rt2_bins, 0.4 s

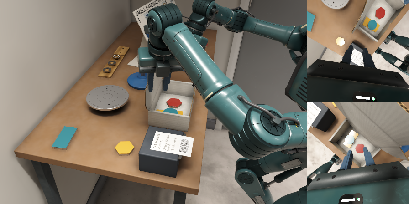R 520 -36 172, 27 33 -91, 80 -59 3, 33. L 549 185 218, 10 -22 -97, -93 -38 -1, 30. Base. Camera 421 780 609, 19 -79 -59, -97 -24 1

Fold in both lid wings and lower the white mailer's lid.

0 127 84 160 105 141 173 184 152 107 130 148 136 81 184 128 128 128
